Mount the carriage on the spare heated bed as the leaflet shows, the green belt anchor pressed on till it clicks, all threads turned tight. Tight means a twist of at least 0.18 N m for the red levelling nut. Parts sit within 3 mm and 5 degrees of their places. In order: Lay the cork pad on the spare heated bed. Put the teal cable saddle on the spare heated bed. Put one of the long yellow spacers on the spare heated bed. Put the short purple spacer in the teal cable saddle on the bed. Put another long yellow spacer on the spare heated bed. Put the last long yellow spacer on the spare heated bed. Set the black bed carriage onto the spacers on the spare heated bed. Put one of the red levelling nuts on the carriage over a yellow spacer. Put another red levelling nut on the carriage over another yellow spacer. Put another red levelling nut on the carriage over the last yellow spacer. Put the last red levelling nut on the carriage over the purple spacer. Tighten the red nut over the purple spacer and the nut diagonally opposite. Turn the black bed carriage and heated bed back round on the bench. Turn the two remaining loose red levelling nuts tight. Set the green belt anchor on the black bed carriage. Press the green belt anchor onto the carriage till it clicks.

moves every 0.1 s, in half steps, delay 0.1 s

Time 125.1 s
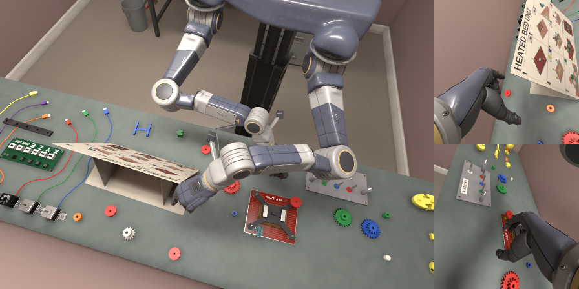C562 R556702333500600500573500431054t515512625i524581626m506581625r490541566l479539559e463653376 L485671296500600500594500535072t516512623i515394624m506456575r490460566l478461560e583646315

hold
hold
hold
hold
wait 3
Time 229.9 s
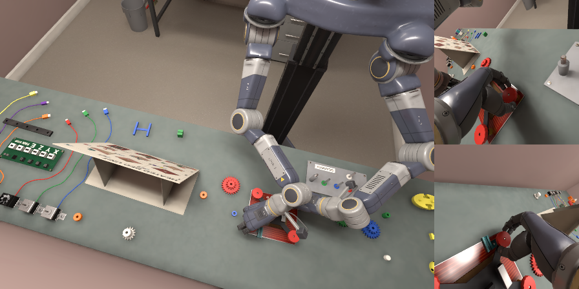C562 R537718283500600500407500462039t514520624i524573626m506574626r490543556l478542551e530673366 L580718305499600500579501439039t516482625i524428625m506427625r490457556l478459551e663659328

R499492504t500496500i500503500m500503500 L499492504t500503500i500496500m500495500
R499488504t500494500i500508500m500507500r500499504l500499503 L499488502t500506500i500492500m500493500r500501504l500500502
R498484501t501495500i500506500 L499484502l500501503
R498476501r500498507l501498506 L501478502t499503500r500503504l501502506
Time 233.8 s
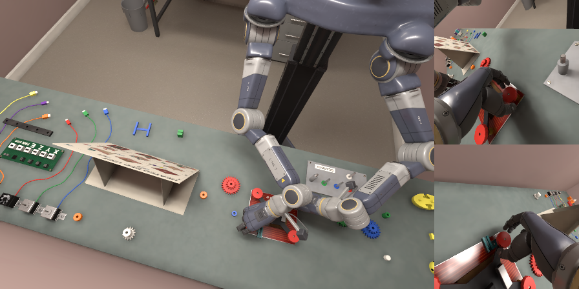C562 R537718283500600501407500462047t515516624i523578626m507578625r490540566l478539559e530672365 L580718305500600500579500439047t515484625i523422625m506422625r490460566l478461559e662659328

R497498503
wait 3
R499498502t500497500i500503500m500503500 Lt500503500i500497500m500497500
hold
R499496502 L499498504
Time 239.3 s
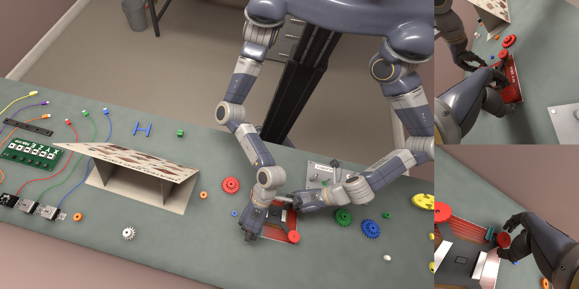C562 R537718283500600500471500404048t515516624i524578625m506578625r490540566l479539560e514682380 L581718305501600500599499510047t515484624i523422625m506422625r490460566l479461560e675665340

R498498501500418500500 L498500501498412499500
R498500501500414500500 L500500500498406499500
R498498501500412500500 L500498500500402500500
R499498502501410498500 L500498500500400500500e425558525
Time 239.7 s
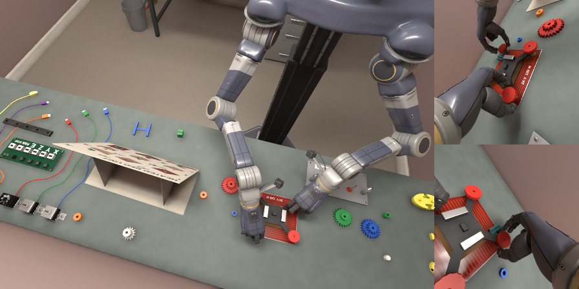C562 R537718283499600500533500405048t515516624i524578625m506578625r490540566l479539560e506679381 L580718305500600500572500570047t515484624i523422625m506422625r490460566l479461560e672678350

R499498502501410498500 L502500501499402498500
R499498502498414499500 L504502501499408498500
R501498502498418499500 L503504503501412498500e419510479
R503496503500444500500 L503502505501438498500
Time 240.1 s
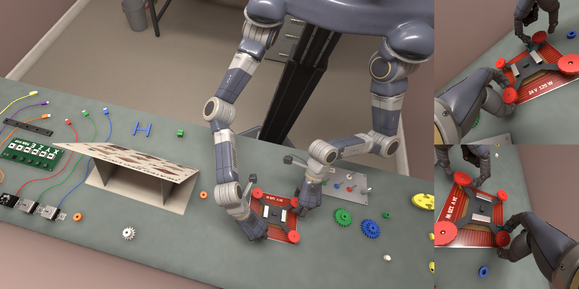C562 R536718283500600500584500446048t515516624i524578625m506578625r490540566l479539560e506668371 L580718305499600500507501600047t515484624i523422625m506422625r490460566l479461560e655688354

R504496501500478500500
L501500502501496498500
hold
R499498504t500502500i500499500m500499500 Lt500498500i500502500m500502500
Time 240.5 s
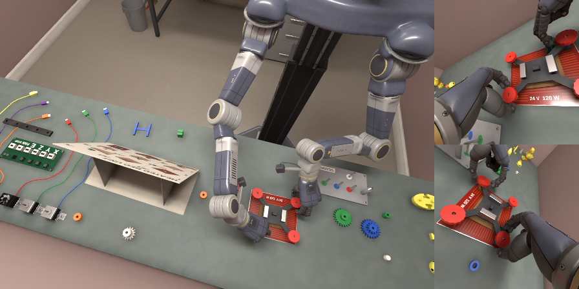C562 R537718283500600500595500469048t515516624i524578625m506578625r490540566l479539560e509662364 L580718305500600500479500598047t515484624i523422625m506422625r490460566l479461560e648688351

R498500506t500505500i500495500m500496500 Lt500495500i500505500m500505500
R500500506t500505500 L499500502500502500500
R500498506500502500500t500504500i500496500m500496500 Lt500496500i500505500m500505500
R501498504498504499500t500504500i500496500m500496500 L501500502500504500500t500501500i500505500m500505500
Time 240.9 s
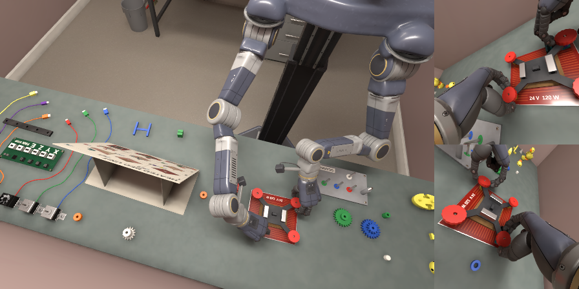C562 R537718283500600500595500468040t515519624i524574625m506575625r490540566l479539560e509662364 L580718305500600500480500598039t515480624i523426625m506426625r490460566l479461560e648688351

R501498504498504499500t500499500i500501500m500496500 Lt500499500i500501500m500501500
R501498504500504500500t500504500i500498500m500499500r500500499 L501500502500504500500t500491499i500503499m500503499r500500498l500500499
R499498502500510500500t501511498i499495499m500496499r500500497l500500497 L501500504500510500500t500484497i499506499m500505498r500500497l500500497
R499498502500520500500t501514497i499494499m500495498 L501500502500520500500t500483496i499508498m500507497r500500497l501500497
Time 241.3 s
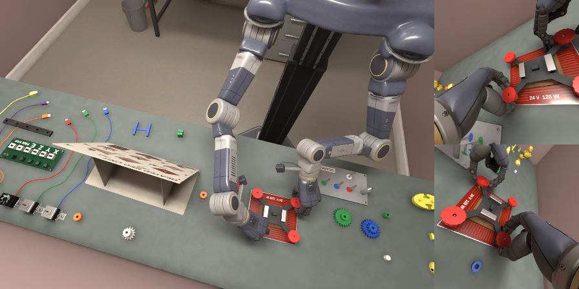C562 R537718283500600499594500466039t515520624i524574625m506573625r490540566l479539560e508664366 L580718305500600500483500598037t516480624i524428625m506428626r490460566l479461559e649688352

R499500502500546500500t501511497r500500497l501500497 L501500502500548500500t500483496i499510498m500509497r500500497
R499500502500576500500t501512498i499493499m500493498r500500497l501501498 L502498501500580500500r500500497l501499498e570486511
R499498502500590500500r500500497l501501498 L502498501500594500500r500500497l500500498
R500498500500592500500t501514497i499492498m499492498r500500497l500500498 L501498502500596500500r500500497l500500498e581456483
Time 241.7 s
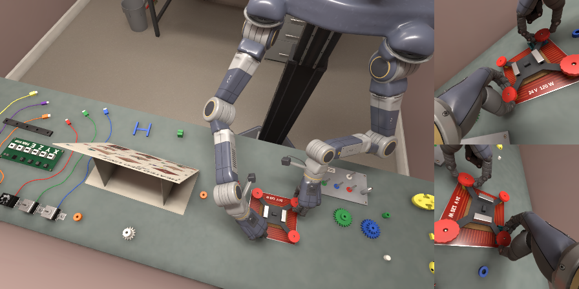C562 R537718283500600500577500436036t515522624i524573625m507573625r490540562l479540556e505672374 L580718305501600500519500598035t516478624i524428625m506428625r490460562l479460556e658687354

R500498500500590500500t501516497i499491499m499491498r500500497l500500498 L501498502500596500500r500500497l500500498
R499498502500590500500t501517496i499491498l500500498 L501500502502598501500
R499498502500590500500r500501498l500501498 L501500502502596501500r500499498l500499498
R499498502500588500500l500501498 L502500501502590501500
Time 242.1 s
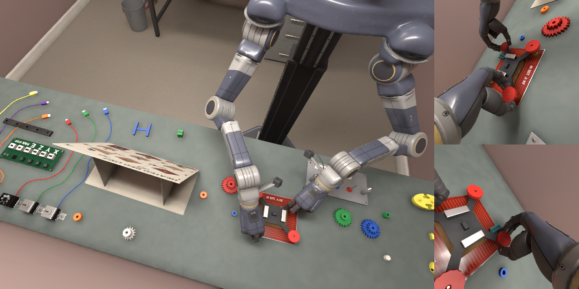C562 R537718283500600500518500402035t515522624i524572625m506573625r490540559l479540553e507680382 L580718305501600500580499560035t515478624i524428625m506428625r490460559l479460553e674675348

R498498501500586500500e536498475 L502500501500588500500
R498498501500586500500r499501499l500501499 L500498500500590500500r500499499l500499499
R498498499500586500500 L500498500502592501500
R498498499500590500500 L499498502502596501500
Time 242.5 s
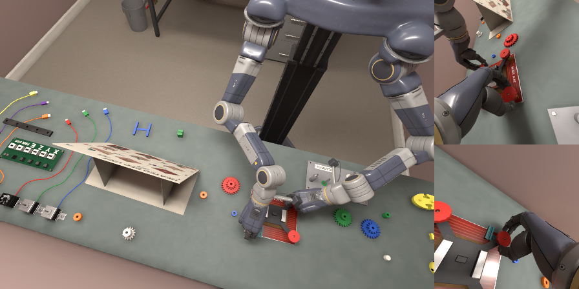C562 R537718283501600500455500411035t515522624i524572625m506572625r490541557l478541551e515681378 L581718305501600499600499496035t515478624i524428625m506428625r490459557l478459552e674663337

R498498501500588500500i499492499r500501499 L499498502500594500500r499499499
R498498501499556502500 L498498501500560500500
hold
hold
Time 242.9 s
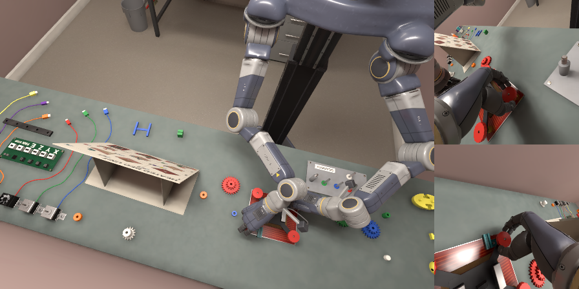C562 R537718283500600500413500450035t514521624i523571625m506572625r490542556l478542551e526676368 L581718305500600500580500440035t516478624i524428625m506428625r490458556l478458551e662660328

R499498504
Rt502514497i499494499m500494498r500501500 L499498504t500487498i499507499m500507499r500499500
Rt501505499i500498499m500498499r500501500 Lt500496500i500502500m500502500
R499498504501496498500t500499500i500501500m500501500r500499500 L499498504500496500500t500501500i500499500m500499500r500501500
R498498501500488500500t500498500i500502500m500502500r500499500 L499498504500490500500t500501500i500498500m500498500r500501500
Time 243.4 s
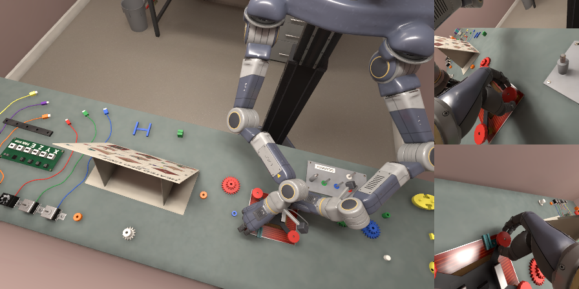C562 R537718283500600500413500450037t514521624i524572625m506573625r490543556l478542551e526676368 L580718305500600500579500439037t515480625i524428626m506428626r490457556l478458551e662660328

R498498501500476500500t500497500i500503500m500503500 L499498502500478500500t500502500i500496500m500497500e515500506
R498498501500448500500t500496500i500504500m500504500e461516529 L499498502499444498500t500503500i500496500m500496500
R499500502500420500500i500504500r500500503l501498502 L499498502498414499500
R499498504498412499500r500499504l500499503 L499498504499406502500i500498500r500501502l500500502e552530552
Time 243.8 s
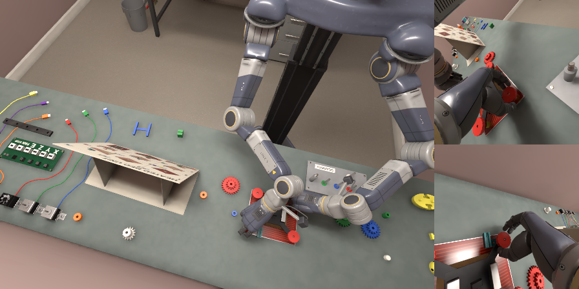C562 R537718283500600500426500433044t514517624i524575625m506576625r490542556l478542551e522678372 L581718304501600500591499458043t515482625i524424626m506425626r490458556l478458551e667660331

R501498504498414499500r500499507l500498505 L499498504500408500500m500499500r500501506l500501503e533542555
R499498502500414500500l500499504 L499500504500410500500r500500505l500501503
R499500502500414500500r500499504l500500502 L498500501500410500500r500500503l501503504
R498500501500414500500t501500500r500500502l500500502 L498498501498410499500r500500502l501502504
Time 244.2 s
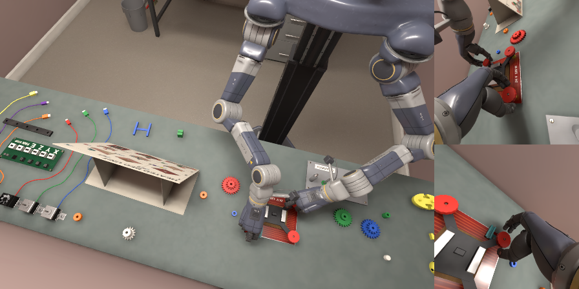C562 R537718283500600500483500401047t514515624i524578625m506578625r490541563l478540556e512681381 L581718305501600500596499527046t515484625i524423626m506423625r490459561l478459554e676668343

R498500501500412500500r500500502 L500498500498406499500r500500502
R499498502501408498500 L500498500498402499500r500500502
R499498502501408498500l501500501 L500500500498400499500r500500502l500500502
R499498502500410500500l501500501 L502500501501402498500r500500502
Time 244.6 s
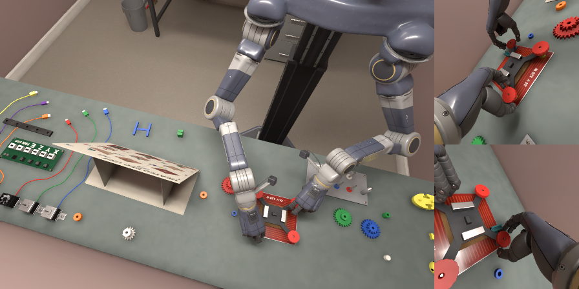C562 R536718283499600500556500417047t515515624i524578625m506578625r490540566l478540558e504674377 L580718305500600500548500588046t515484625i524423626m506422625r490459564l479461558e663685355

R499498502500412500500 L504502501501408498500e418522490
R502498501500418500500 L503504503499414498500
R504496501499446498500 L503502503499442498500
L501500504501478498500
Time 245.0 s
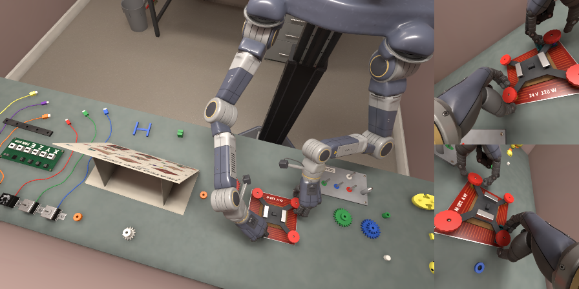C562 R536719283499600500592501460047t515515624i524578625m506578625r490540566l479540559e507664366 L580718305500600500489500599046t515484625i524423626m506422625r490459566l478461559e650689353

R501496504500496500500
hold
hold
L502500501500500500500
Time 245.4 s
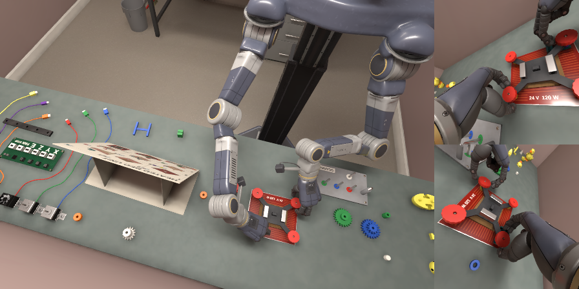C562 R537718283500600500595500469047t515515624i524578625m506578625r490540566l479540559e509662364 L580718305500600500479500598046t515484625i524423626m506422625r490459566l478461559e647689352

hold
R501500504t500505500i500495500m500495500 Lt500495500i500505500m500505500
R500500506500502500500 L500500500500502500500
R500500506500504500500t500505500i500495500m500495500 L501500498t500495500i500506500m500505500
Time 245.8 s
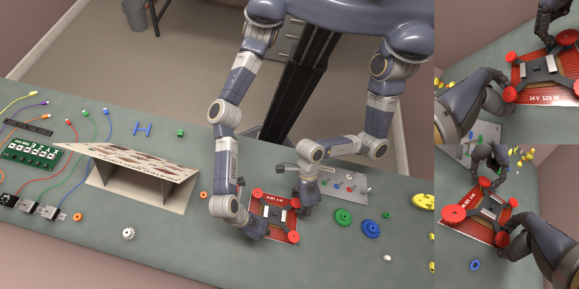C562 R537718283500600500595500469042t515518624i524575625m506575625r490540566l479540559e509662364 L580718305500600500479500598041t515481625i524425626m506425626r490459566l478461559e648689352

Rt500504500i500495500m500495500 L501500498500502500500t500499500i500506500m500505500
R499500504500502500500t500502500i500499500m500499500 L500500500500504500500t500500499i500501500m500505500
R499500504500504500500t501514497i499494499m500494498r500500498l500500499 L501500502500504500500t501490498i499504499m500504499
R499500504500508500500t502525493i499488497m500489496r500500497l500500497 L501498504500508500500t501476495i499509498m500507497r500500497l501499498
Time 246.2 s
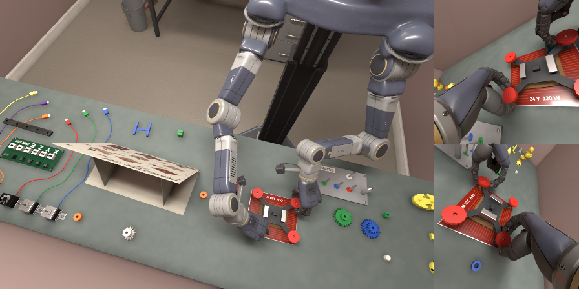C562 R537718283500600500594500467038t515520625i524573626m506572626r490540566l479540559e508663365 L580718304500600500481500598038t515482625i524429626m506429626r490459566l478461559e648689352

R501498502498516499500t503530491i498484496m500485495 L499498502500516500500t502467490i498515496m500513495
R501498502499534502500m500485495r500500497l501500498e480524528 L499498502500530500500t502468490m500514494r500500497l501499497e529496502
R499500502501560502500t504530490i498483495m500484494r500500497l501501498 L500498500500552500500t502468489i498517495m500515494r500500497
R501500504500582500500i498484496r500500497l500501498 L502498501500570500500t502469490m500516494l500500498e561488511
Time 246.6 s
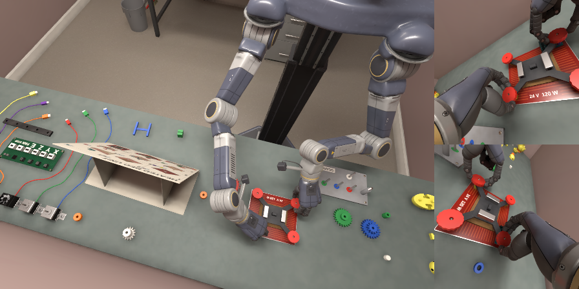C562 R536718283500600500589500453035t514522624i524572625m506572625r490540563l479540556e506667369 L580718304501600500495500600034t516478624i524429626m506429625r490459563l479460557e652688353

R501500504500590500500r500500497l500500498 L501498502500576500500t502468490r500500497l500500498
R501498502501592498500t506530490r500500497l500500498 L501498502500576500500e562470492
R501498502499592498500 L499498502500576500500r500499497l500499498
R500498500498578499500t506529491i498485496m499485495r500501498l500501498 L499498502502576501500
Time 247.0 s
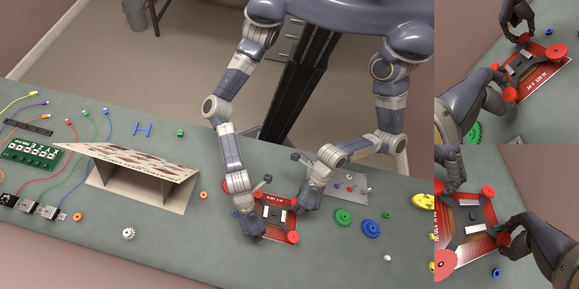C562 R536718284500600500543500409034t513522624i524571625m507572625r490540559l479540553e503677380 L580718304501600500548500588034t516478624i524430625m506429625r490459559l479460554e665684354

R500498500500542500500 L501498502502576501500t500468490m499515495r500499498l500499498e547440457
R500498500500514500500t507531490i497485496m499484495 L501500504499576502500
Rr499501499l500501499 L499498502500576500500
Rt508531490 L499498502500566500500r499499499l500499499
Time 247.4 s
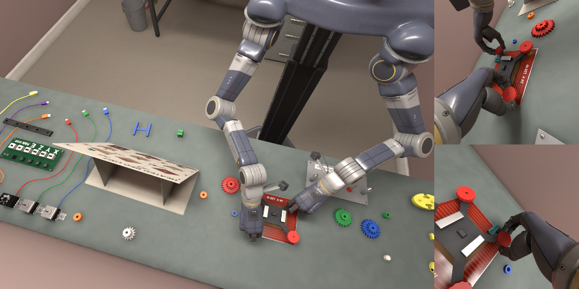C562 R537718283500600500508500400034t513522624i525570625m507572625r491541557l479541551e507680382 L580718304501600500588500548034t517478624i524429625m505429625r490458557l478459552e675673346

L499498502499536502500
Rr500502499
Lt497469489
R499498502
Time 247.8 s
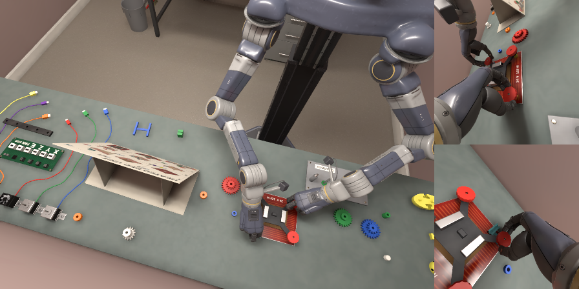C562 R537718283500600500508500400034t514522624i524571625m506571625r490542556l478542551e507680382 L581718304500600499598500520034t518478624i524429625m505430625r489457556l478458551e676667342

R499498502500510500500 L499498504502512499500
R499498502500534500500 L499498504501536498500
R499498502500544500500 L499498504500544500500
R499498502500526500500t509531489m499484494 L499498504499526502500
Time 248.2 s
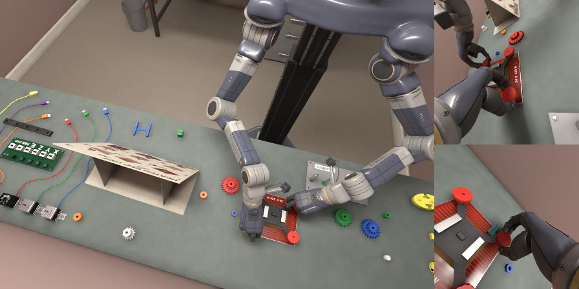C562 R537718283500600500493500400034t514522624i524571625m506572625r490543556l478542551e509681382 L580718304501600500600499504034t517478624i524429625m505430625r489457556l478458551e674665339

R499498502500508500500 L499498504500510500500
Lt496469489m501515494
hold
R499498502500512500500 L499498504500510500500
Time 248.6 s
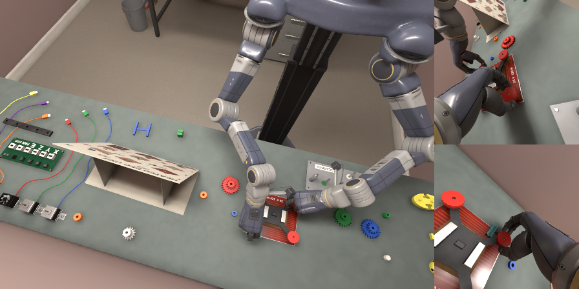C562 R537718283500600500486500401034t514522624i524571625m506571625r490543556l478542551e510681381 L580718304500600500600500497034t517478624i524429625m505430625r489457556l478458551e674665338

R501498502500534500500 L501498504500534500500
R501498502500544500500 L501498504500544500500e476484473
R499498502500528500500 L499498504500528500500
hold
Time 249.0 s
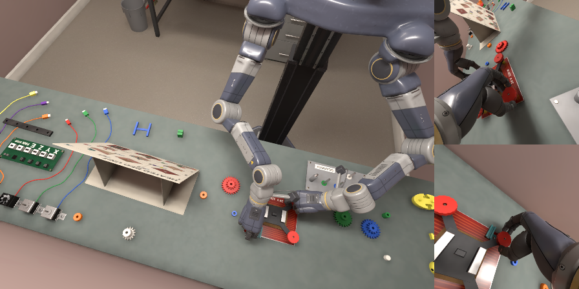C562 R537718283500600500467500406034t514522624i524570625m506571625r490543556l478542551e513681380 L581718304500600500598500478034t516479624i524430625m505430625r489457556l478458551e671664335

hold
R499498502500528500500 L499498504500526500500t496468490i498516496m501514495
R499498502500548500500t510532490 L499498504500548500500
R500498500500536500500 L499498502500536500500
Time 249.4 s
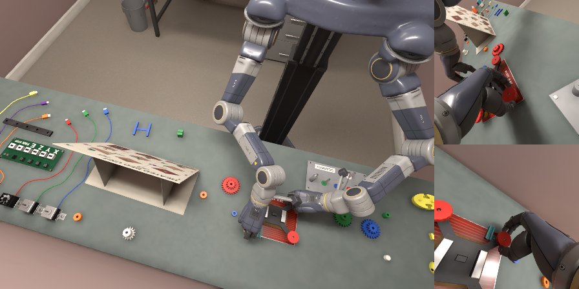C562 R537718284500600500452500412034t514522624i524570625m506571625r490543556l478542551e516680377 L580718304500600500593500463034t516479624i524430625m506430625r489457556l478458551e667662332

hold
L499498504
Lt495468490
R499498502498506499500 L499498504500506500500
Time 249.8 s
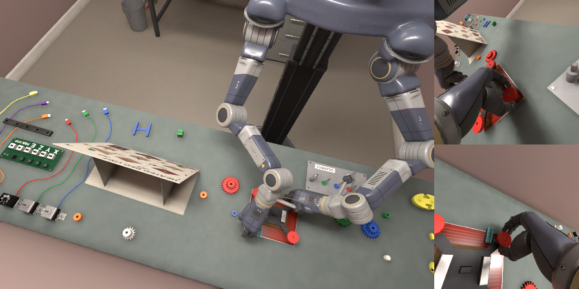C562 R537718283500600500444500417034t514522624i524570625m506571625r490543556l478542551e517680376 L580718304500600500589500454034t516479624i524430625m506430625r489457556l478458551e666662331

R499498502500528500500 L499498504500522500500
R499498502500546500500 L499498504500536500500
R499498502500534500500t511532489 L499498504500528500500
R499498502500514500500
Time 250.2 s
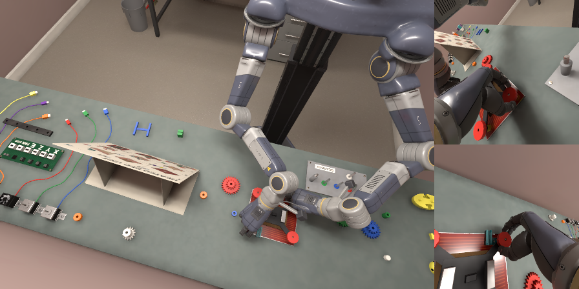C562 R537718283500600500429500430034t513521624i524569625m506571625r490543556l478542551e520679373 L580718304500600500581500441034t517479625i524430625m506430625r489457556l478458551e663661329

Lt494467489
hold
Rt510525493i498490497m499488496 Lt496475493i499512497m500510497
Rt503509499i499496499m500496499 Lt499491498i500504499m500503499
R499498504500500500500t500499500i500501500m500501500 L500498506501500498500t501501500i500499500m500499500
Rt501498500i500502500m500502500 L503498505501498498500t501502500i500498500m500498500
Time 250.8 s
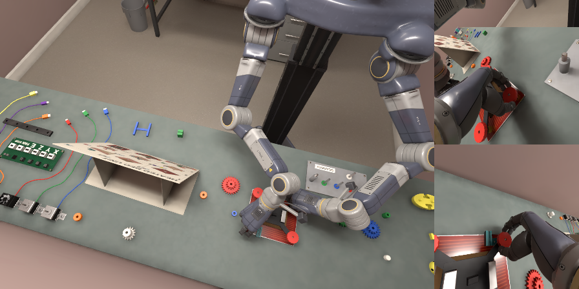C562 R537718283500600500427500432035t513521624i524570625m506572625r490543556l478542551e521678373 L580718304500600499579500439035t515480625i524430625m505431625r489457556l478458551e662661329

R496496505500498500500t501497500i500503500m500503500 L503498503500496500500t500502500i500497500m500497500
R496496505500490500500t501497500i500504500m500504500e486498505 L504498501500490500500t500503500i500496500m500496500e508496502
R499498504500478500500t501495500i500506500m500504500r500498504l500498504 L501498502500478500500t500504500i500494500m501493500r500501502l501502503
R499500502500452500500t501497500i500504500l500499503 L500500500498452499500t500502500i500496500m501495500r500502506l500501503
